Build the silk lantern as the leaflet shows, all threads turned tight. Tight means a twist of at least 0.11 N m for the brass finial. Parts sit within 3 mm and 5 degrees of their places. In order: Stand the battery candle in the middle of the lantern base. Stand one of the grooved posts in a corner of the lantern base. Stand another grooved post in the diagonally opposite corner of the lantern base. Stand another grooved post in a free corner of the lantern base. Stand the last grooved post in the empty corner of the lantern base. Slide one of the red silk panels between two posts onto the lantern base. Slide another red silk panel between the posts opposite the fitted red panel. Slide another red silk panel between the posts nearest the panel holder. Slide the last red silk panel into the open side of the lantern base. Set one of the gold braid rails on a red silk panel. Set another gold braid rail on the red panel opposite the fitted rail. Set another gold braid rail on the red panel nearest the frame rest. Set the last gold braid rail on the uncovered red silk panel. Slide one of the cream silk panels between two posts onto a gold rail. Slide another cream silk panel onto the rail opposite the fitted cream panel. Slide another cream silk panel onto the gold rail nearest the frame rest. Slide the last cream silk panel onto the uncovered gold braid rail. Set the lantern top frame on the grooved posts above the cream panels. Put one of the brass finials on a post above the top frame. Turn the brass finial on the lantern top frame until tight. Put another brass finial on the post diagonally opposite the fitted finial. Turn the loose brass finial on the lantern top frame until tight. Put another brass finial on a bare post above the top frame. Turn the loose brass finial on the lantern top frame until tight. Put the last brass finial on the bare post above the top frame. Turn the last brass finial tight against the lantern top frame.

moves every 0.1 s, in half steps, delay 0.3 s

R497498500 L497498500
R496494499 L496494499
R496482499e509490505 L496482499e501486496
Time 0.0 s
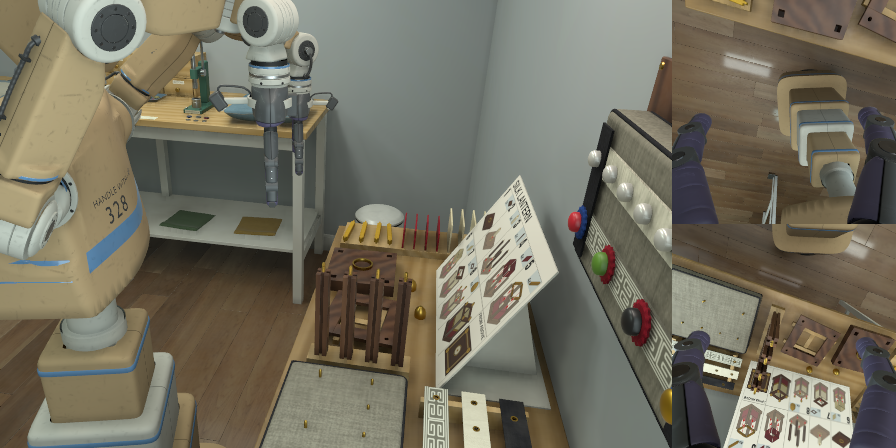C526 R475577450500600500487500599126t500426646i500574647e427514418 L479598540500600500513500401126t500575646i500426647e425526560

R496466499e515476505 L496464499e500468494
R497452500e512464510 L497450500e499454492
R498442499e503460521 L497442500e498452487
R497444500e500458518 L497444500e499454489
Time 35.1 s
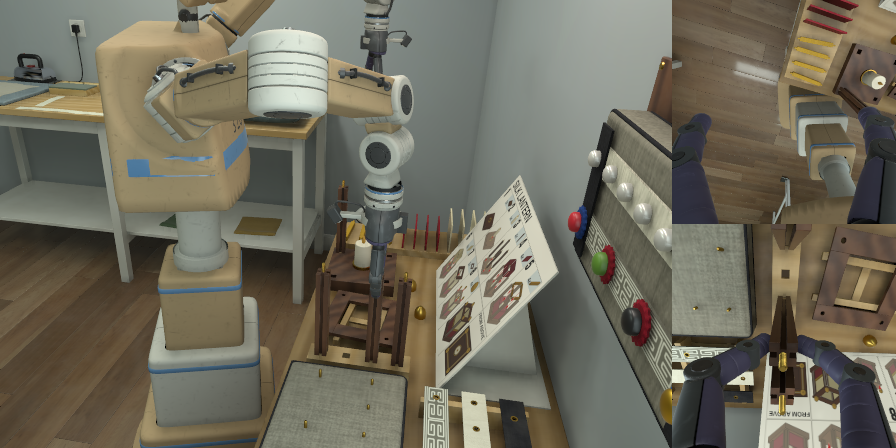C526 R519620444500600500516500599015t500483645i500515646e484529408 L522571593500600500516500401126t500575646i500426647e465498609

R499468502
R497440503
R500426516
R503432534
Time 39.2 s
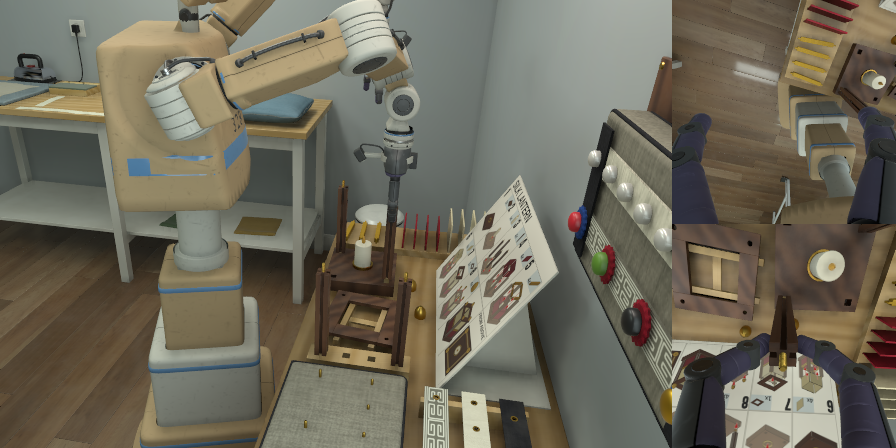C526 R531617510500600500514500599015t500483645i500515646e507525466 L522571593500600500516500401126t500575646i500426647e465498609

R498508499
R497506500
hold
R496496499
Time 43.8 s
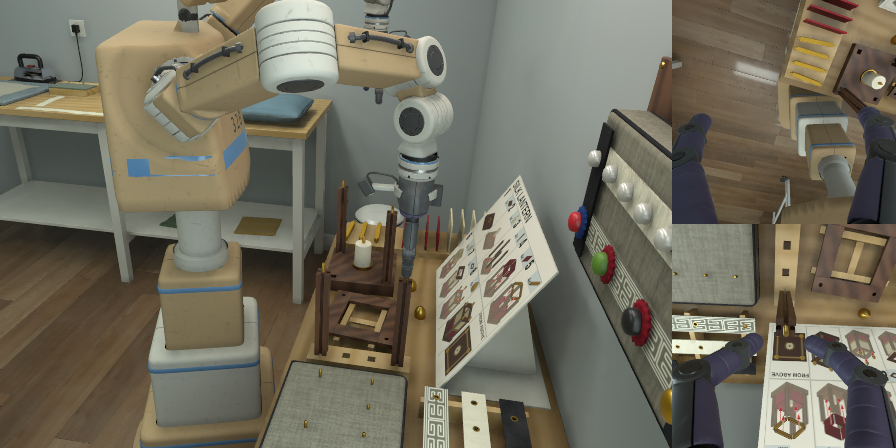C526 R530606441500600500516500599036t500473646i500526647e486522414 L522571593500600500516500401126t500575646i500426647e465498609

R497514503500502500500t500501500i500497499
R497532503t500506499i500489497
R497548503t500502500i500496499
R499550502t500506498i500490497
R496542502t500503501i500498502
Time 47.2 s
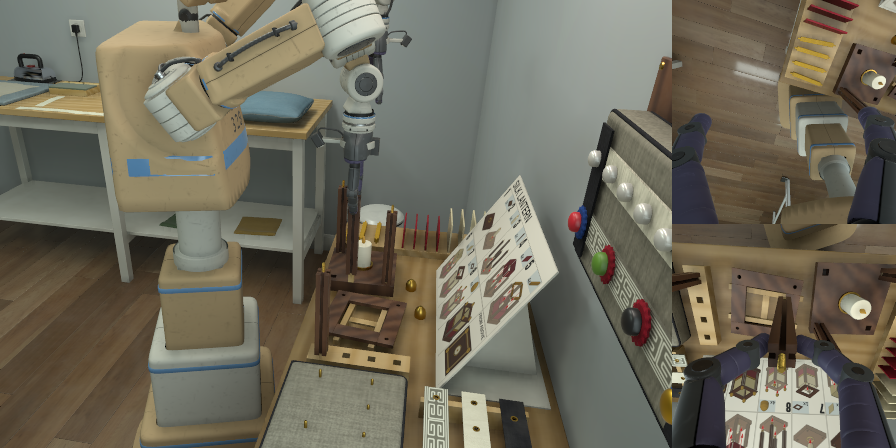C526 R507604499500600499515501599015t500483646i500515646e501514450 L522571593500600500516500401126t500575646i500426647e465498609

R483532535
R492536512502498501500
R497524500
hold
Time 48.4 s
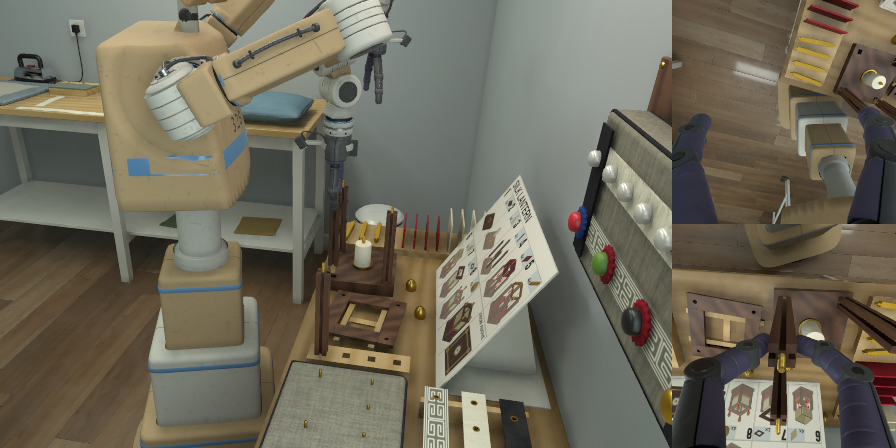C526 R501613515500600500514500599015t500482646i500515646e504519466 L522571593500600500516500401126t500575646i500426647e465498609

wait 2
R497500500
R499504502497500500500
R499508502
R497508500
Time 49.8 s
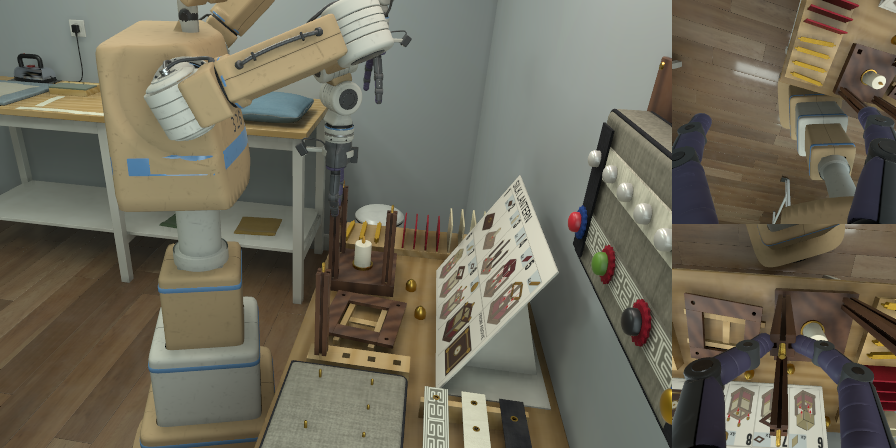C526 R501617515500600499514501599015t500483646i500514646e505522467 L522571593500600500516500401126t500575646i500426647e465498609

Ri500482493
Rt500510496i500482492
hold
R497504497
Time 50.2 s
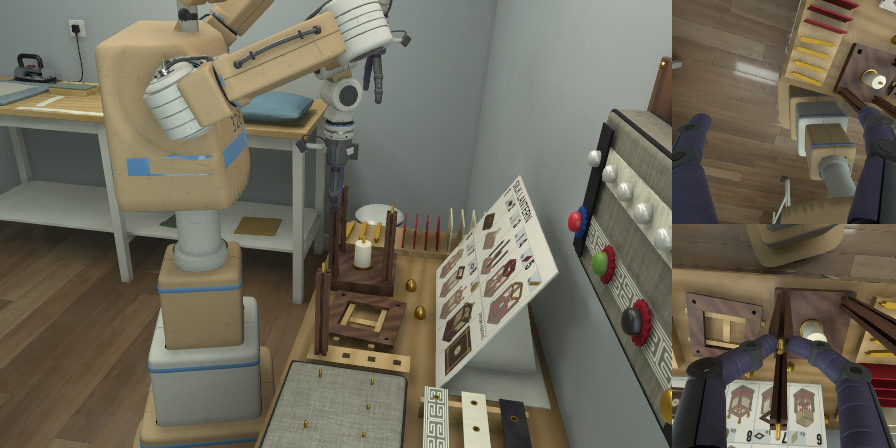C526 R501614515500600499514501599006t500487644i500510644e505521467 L522571593500600500516500401126t500575646i500426647e465498609

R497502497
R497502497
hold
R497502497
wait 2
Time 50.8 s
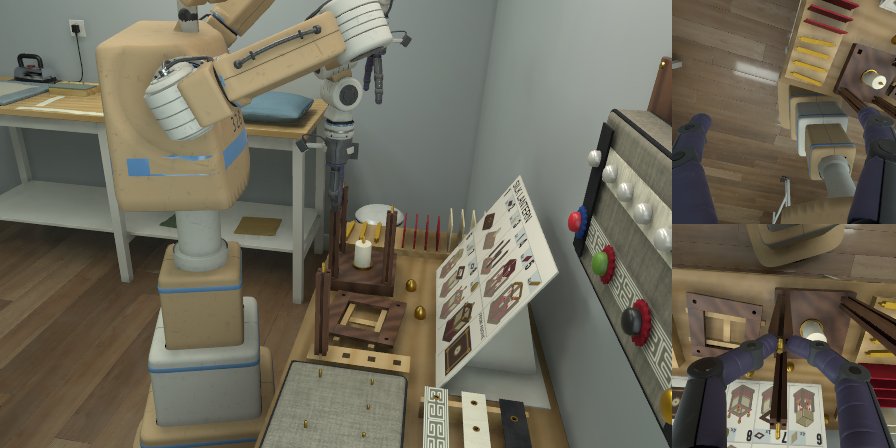C526 R501614515500600499514501599006t500487644i500510644e505521467 L522571593500600500516500401126t500575646i500426647e465498609

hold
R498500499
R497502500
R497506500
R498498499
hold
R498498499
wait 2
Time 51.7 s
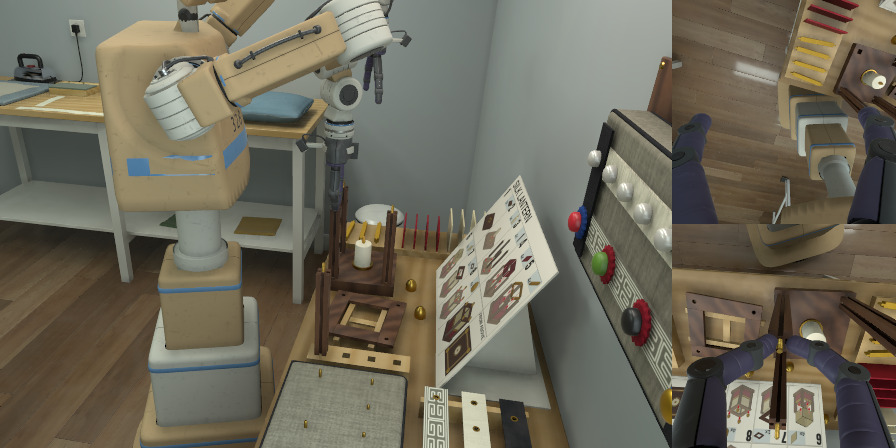C526 R501614515500600499514501599006t500486644i500509644e505521467 L522571593500600500516500401126t500575646i500426647e465498609

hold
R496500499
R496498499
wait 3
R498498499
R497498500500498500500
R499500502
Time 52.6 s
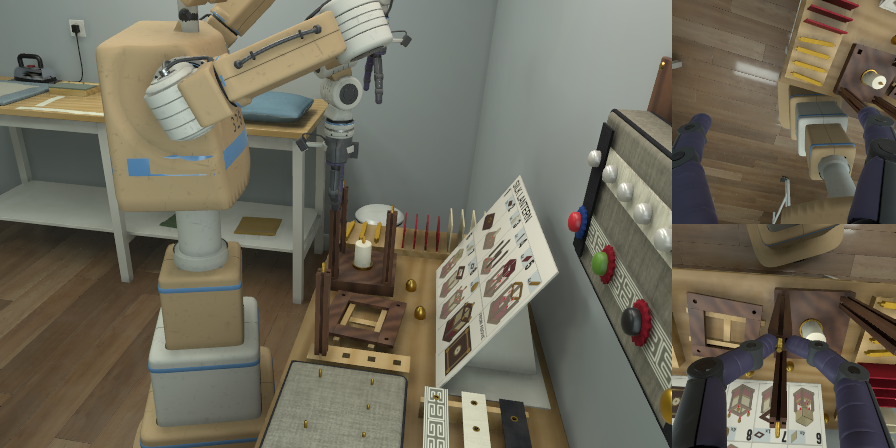C526 R501614515500600499514501599006t500486644i500509645e505520467 L522571593500600500516500401126t500575646i500426647e465498609

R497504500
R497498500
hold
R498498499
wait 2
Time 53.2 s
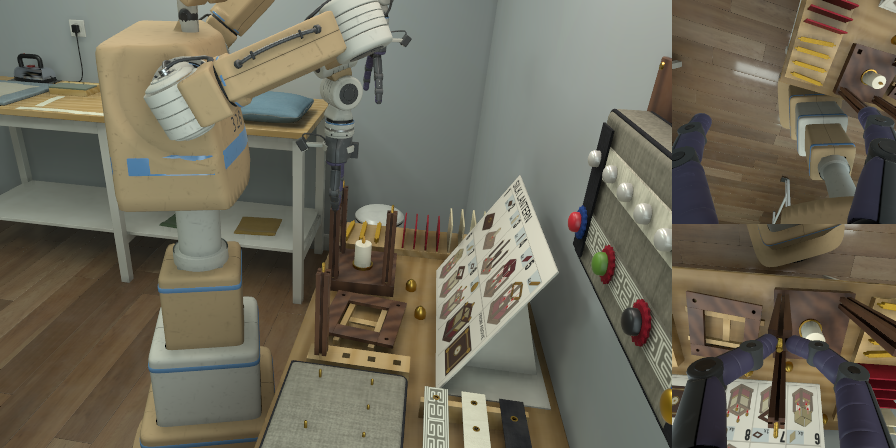C526 R501614515500600499513501599006t500486644i500509645e505520467 L522571593500600500516500401126t500575646i500426647e465498609

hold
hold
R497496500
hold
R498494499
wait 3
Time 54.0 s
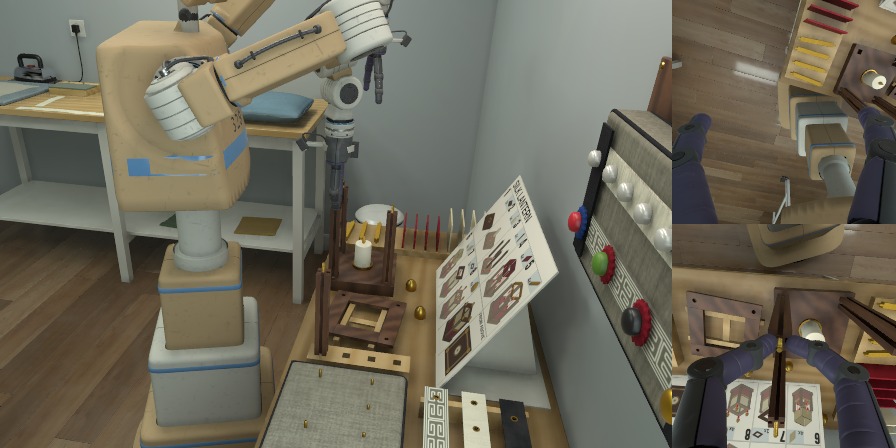C526 R501614515500600499513501599006t500486644i500509645e504520467 L522571593500600500516500401126t500575646i500426647e465498609

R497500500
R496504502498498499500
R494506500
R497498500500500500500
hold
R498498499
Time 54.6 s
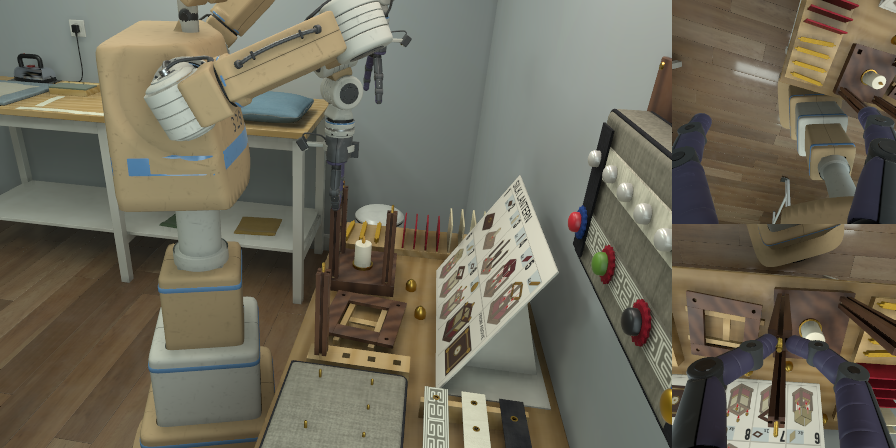C526 R501614515500600498512502599006t500486644i500509645e504520468 L522571593500600500516500401126t500575646i500426647e465498609

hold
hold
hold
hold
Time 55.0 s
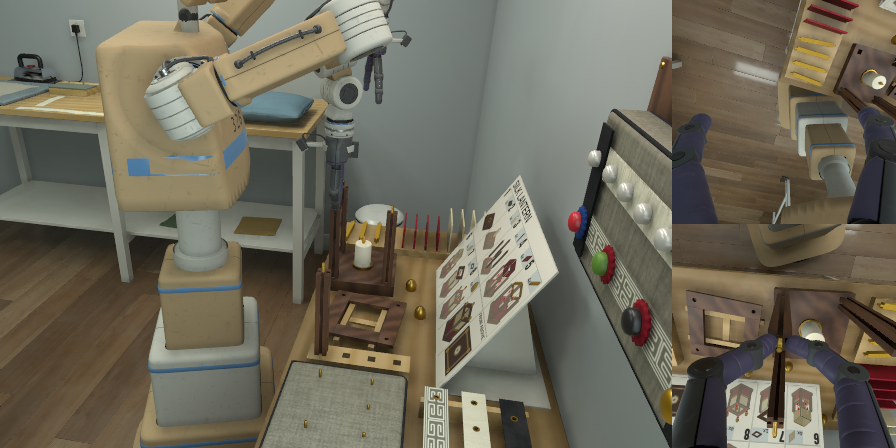C526 R501614515500600499512502599006t500486644i500509645e504520468 L522571593500600500516500401126t500575646i500426647e465498609

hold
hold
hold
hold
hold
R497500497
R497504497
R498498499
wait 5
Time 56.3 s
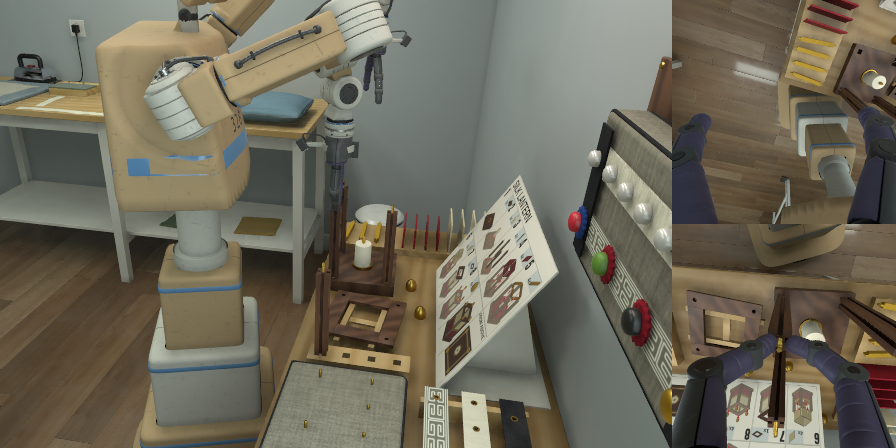C526 R501614515500600499512502599006t500486644i500509645e505521468 L522571593500600500516500401126t500575646i500426647e465498609

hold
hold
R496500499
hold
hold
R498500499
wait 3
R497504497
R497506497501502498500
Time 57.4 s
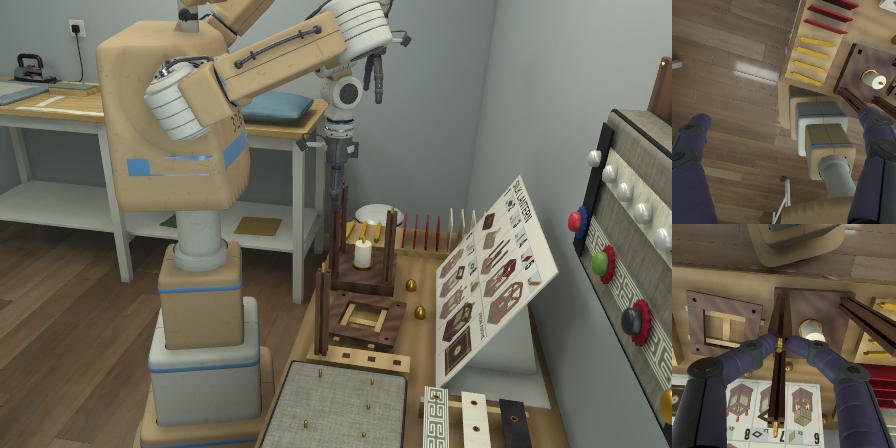C526 R501614515500600499512502599006t500486644i500509645e505521468 L522571593500600500516500401126t500575646i500426647e465498609

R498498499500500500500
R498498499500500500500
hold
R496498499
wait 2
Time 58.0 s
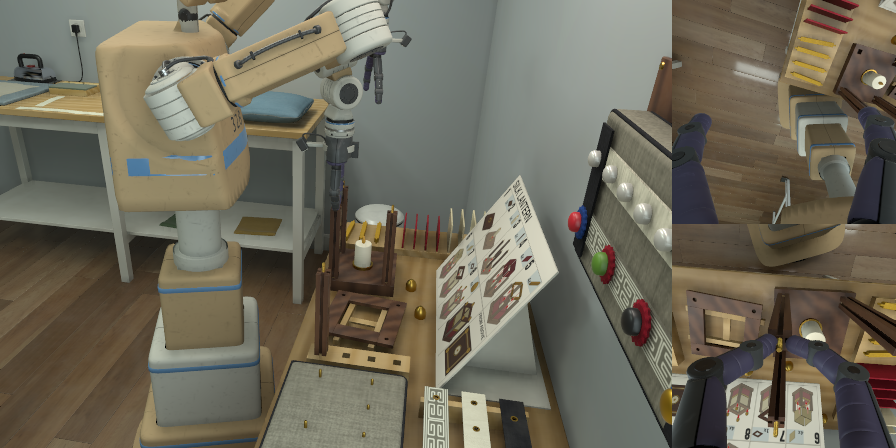C526 R501614515500600499513501599006t500486644i500509645e505521467 L522571593500600500516500401126t500575646i500426647e465498609

hold
hold
R498500499
hold
hold
R497498500
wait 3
Ri500484492
Rt500503498i500495496
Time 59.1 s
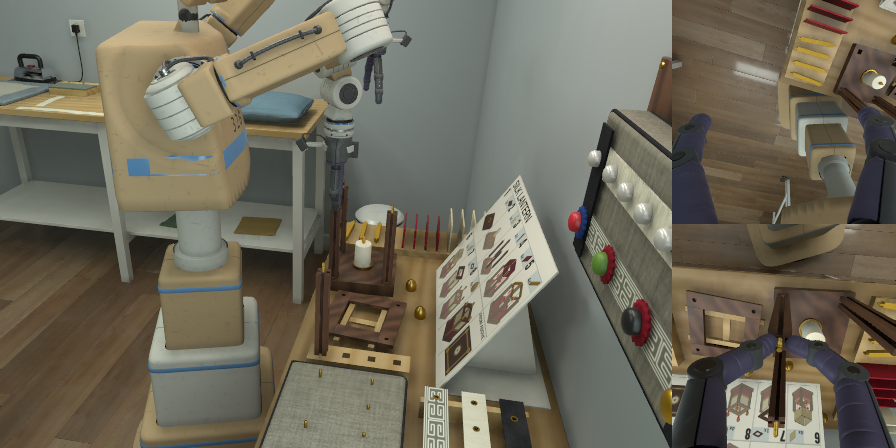C526 R501614515500600499513501599006t500486644i500509645e505521467 L522571593500600500516500401126t500575646i500426647e465498609

Rt500492501i500509501
Rt500487502i500516502
Rt500486502i500518503
Rt500488502i500512502
Ri500505501
Rt500499500i500501500
R497486497t500503500
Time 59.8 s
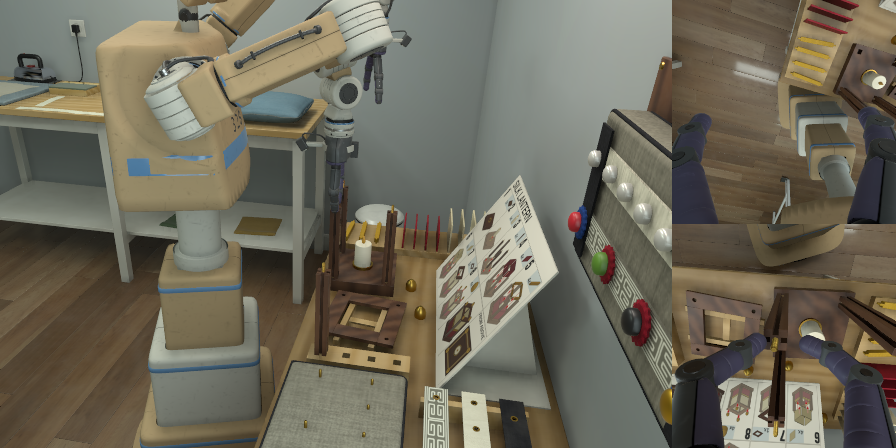C526 R501614515500600499513501599035t500473646i500525647e505521468 L522571593500600500516500401126t500575646i500426647e465498609

R497458497
R497436495502502501500t500502500
R496432483502502504500
R495442459501502508500
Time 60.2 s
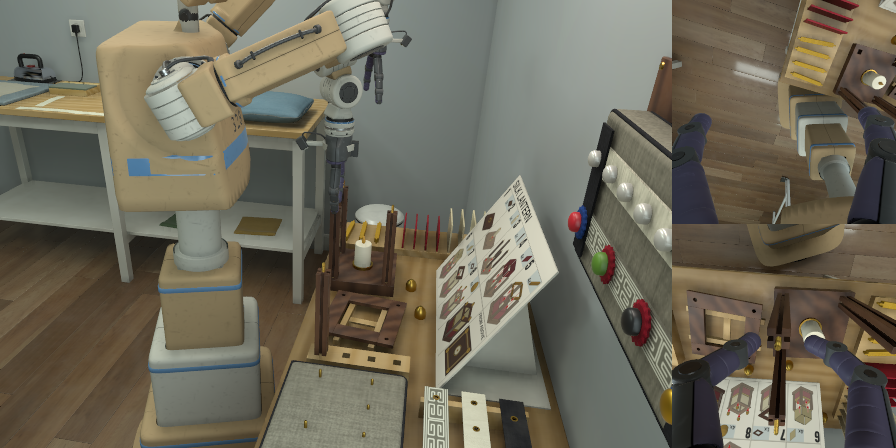C526 R501610515500600499513501599036t500473646i500526647e504519466 L522571593500600500516500401126t500575646i500426647e465498609

R495462420501502511500
R494480384501502514500e484500381
R491494366503502515500e471506367
R489500359503502515500e454506369
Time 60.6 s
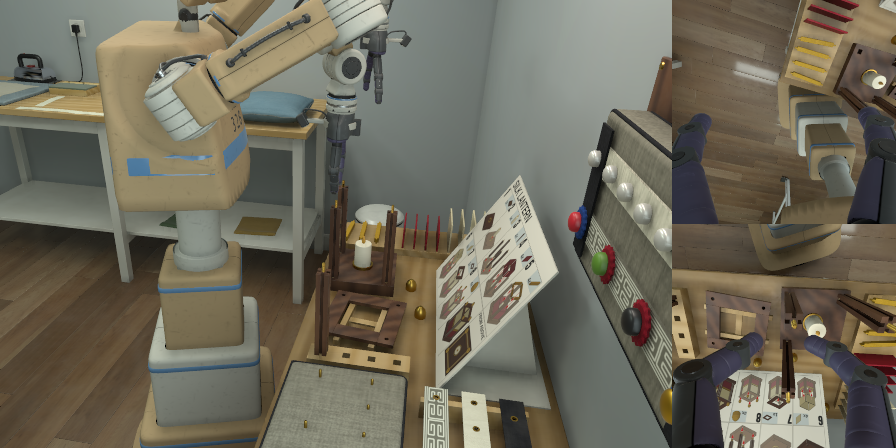C526 R501599507495600500514501599036t500473646i500526647e501513454 L522571593500600500516500401126t500575646i500426647e465498609

R489502359501502517500e446514378
R489502359501502517500e438514391
R488502363501502511500e434518404
R487506373e438524418
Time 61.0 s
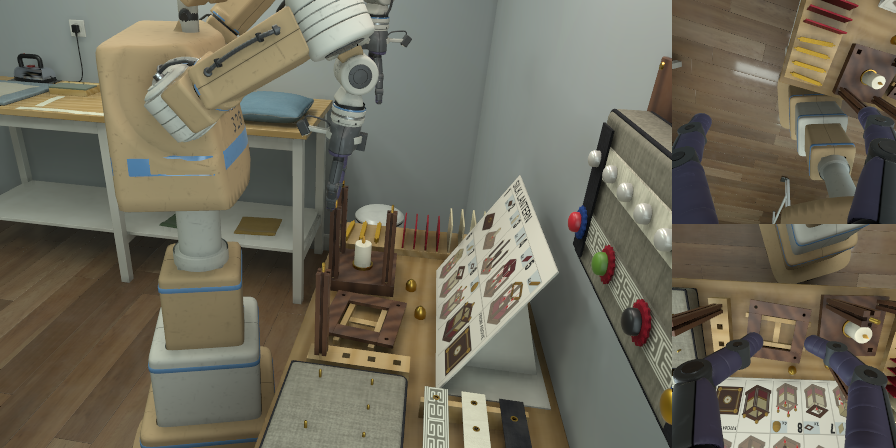C526 R499599478485599503516499599036t500473646i500526647e492515427 L522571593500600500516500401126t500575646i500426647e465498609

R488514395e452524443
R492522420496500502500e467518464
R496532455e492516485
R497530485e507512498
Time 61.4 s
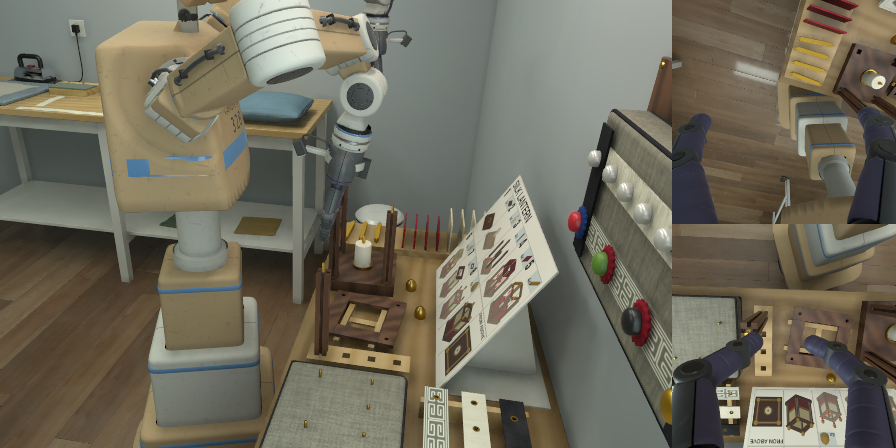C526 R497601453480598505517498599036t500473646i500526647e478520408 L522571592500600500516500401126t500575646i500426647e465498609

R498518499e509504502
hold
hold
hold
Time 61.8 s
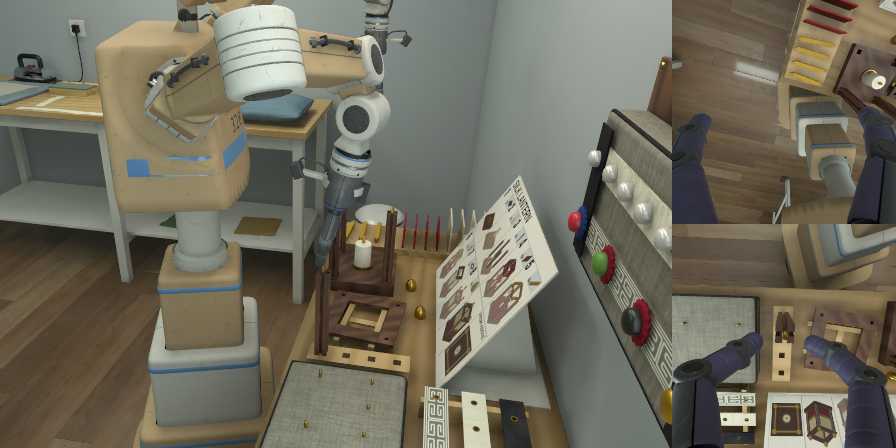C526 R497607447479598504517500599036t500473646i500526647e477523406 L522571593500600500516500401126t500575646i500426647e465498609

hold
hold
R497496503
hold
hold
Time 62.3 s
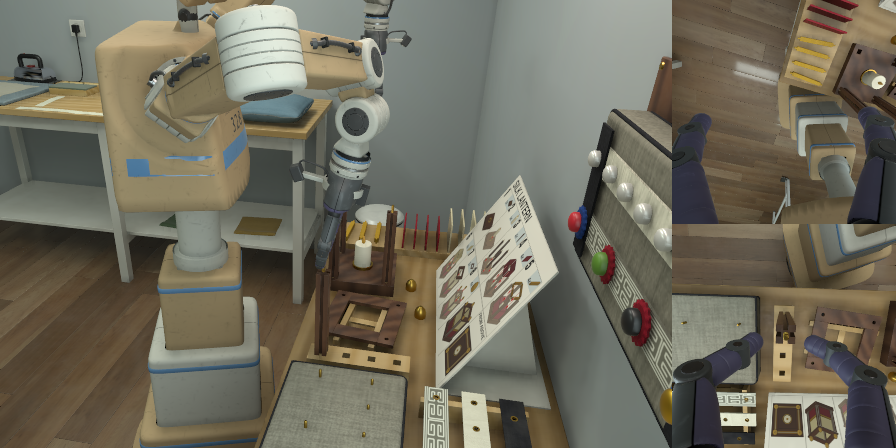C526 R497607447479598504517500599036t500473646i500526647e477523406 L522571593500600500516500401126t500575646i500426647e465498609

R496514505t500504500i500497500
R496532505500498497500t500505499i500494499
R497546503t500503500i500497500
R497552503t500506498i500492498
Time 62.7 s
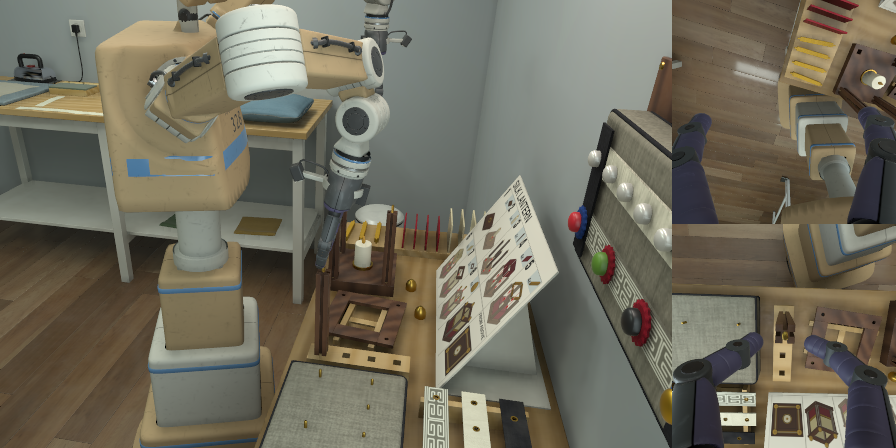C526 R497608447479598504517500599035t500474646i500526647e478523406 L522571593500600500516500401126t500575646i500426647e465498609

R497544503t500504500i500496500
R496528502t500504500
R496512502t500503501i500498501
Rt500504501i500497501
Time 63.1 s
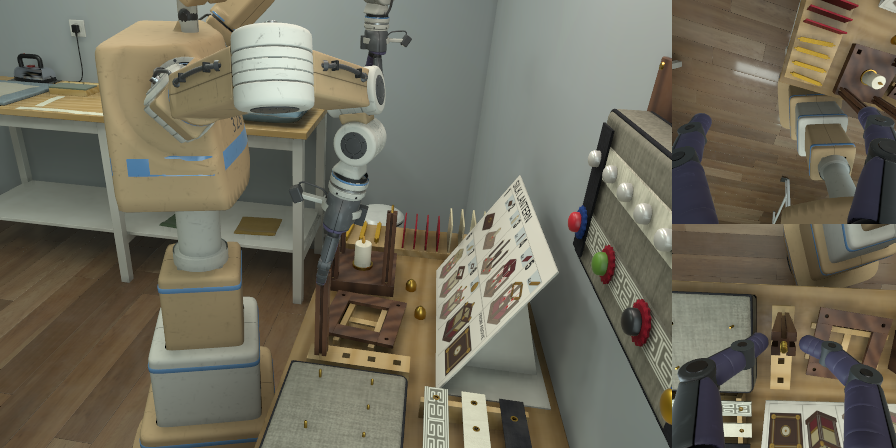C526 R497618447479598503516500599021t500480645i500519645e481528406 L522571593500600500516500401126t500575646i500426647e465498609

Rt500499500i500499500
R499496502t500505498i500491497
R499492502t500511495i500483493
R499464502t500517493i500477490
